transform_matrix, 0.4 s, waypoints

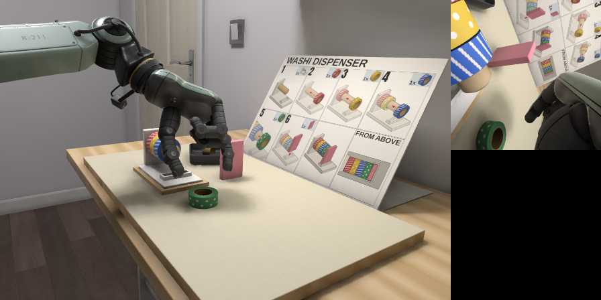R 474 -137 86, -16 -61 -77, 97 -26 0, 43, tips 19 13 149, 20 99 150, 8 52 89, -13 48 79. Camera 164 -592 263, 59 76 -27, 79 -61 3
matrix: 0.196 0.967 -0.164 0.474 0.747 -0.256 -0.614 -0.137 -0.635 -0.002 -0.773 0.086; gripper: 0.043; thumb: 0.019 0.013 0.149; index: 0.020 0.099 0.150; middle: 0.008 0.052 0.089; ring: -0.013 0.048 0.079

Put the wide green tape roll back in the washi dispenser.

matrix: 0.193 0.967 -0.167 0.474 0.739 -0.255 -0.624 -0.138 -0.646 -0.003 -0.763 0.046; thumb: 0.020 0.013 0.149
